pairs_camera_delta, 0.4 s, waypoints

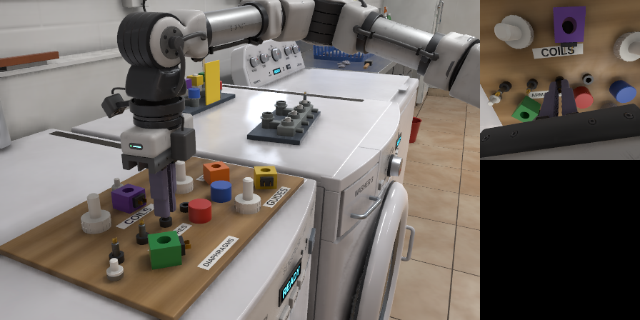R -105 64 598, 0 93 37, 34 -34 88, 7. Base. Camera 317, 0 -93 -36

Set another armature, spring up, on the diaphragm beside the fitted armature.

position x=+14 y=-51 z=+11 rotation rx=+0.1 ry=+0.0 rz=+0.0 grip=-7
